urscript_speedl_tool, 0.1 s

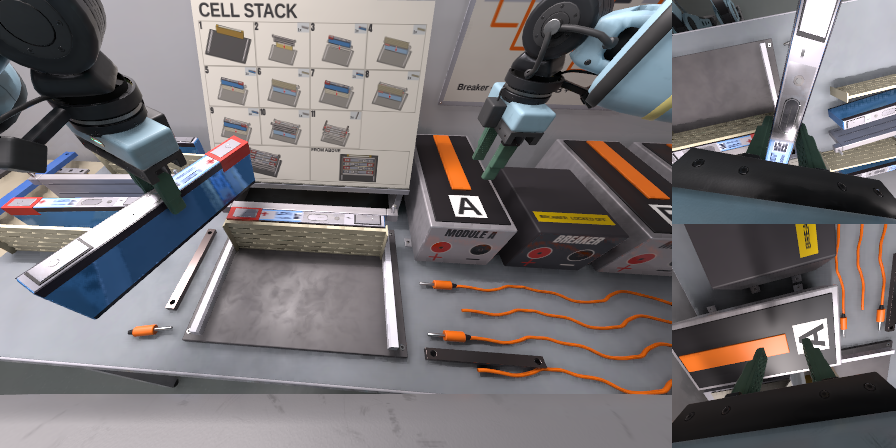R 282 274 380, 0 100 1, -7 1 -100, 50. L -246 241 250, -11 99 5, -88 -12 46, 32. Base. Head 0 50. Camera 460, 0 77 64, 100 0 0

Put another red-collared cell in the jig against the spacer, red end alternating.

speedl(in_tool([0.000, 0.000, 0.000, 0.00, 0.00, 0.00]), a=5) # right
rq_move(139) # right
speedl(in_tool([-0.074, -0.088, -0.036, -0.11, -0.15, 1.17]), a=5) # left
rq_move(255) # left
set_base([0.000, 0.000, 0.00])
set_head([0.00, 0.00])
